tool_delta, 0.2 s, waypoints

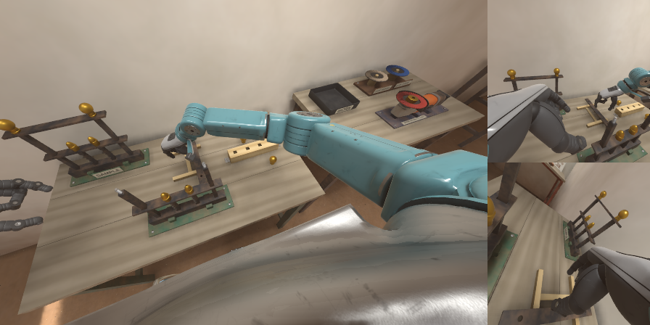R -232 497 343, 1 100 5, -98 0 19, 37, tips 15 11 124, 15 82 125, 6 44 74. L -422 326 109, 66 71 25, 35 0 -94, 37, tips 15 -11 124, 15 -83 126, 6 -44 74. Base. Head -21 57. Camera 633, 0 84 54, 100 0 0

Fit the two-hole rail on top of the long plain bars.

R475496533495481477499t500500500i500500500m500500500 L500500500500500500499t499500500i500500500m500500500 B500500500 E500500
